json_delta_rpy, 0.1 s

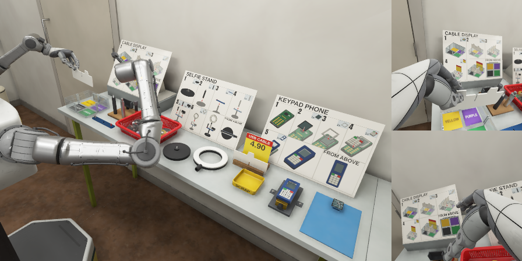R 625 -162 292, 30 77 -56, 95 -23 20, 104, tips 9 -10 133, 25 112 135, 7 113 135, -11 113 131. L 567 277 232, 12 -66 -74, -99 -8 -8, 0, tips 17 -42 133, 25 -57 135, 7 -57 135, -11 -47 60. Base. Camera -152 -1089 705, 70 50 -52, 61 -79 5

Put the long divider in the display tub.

{"left": {"position": {"x": -0.9, "y": -0.5, "z": -12.1}, "rotation": {"roll": -1.1, "pitch": -0.3, "yaw": 0.0}}}
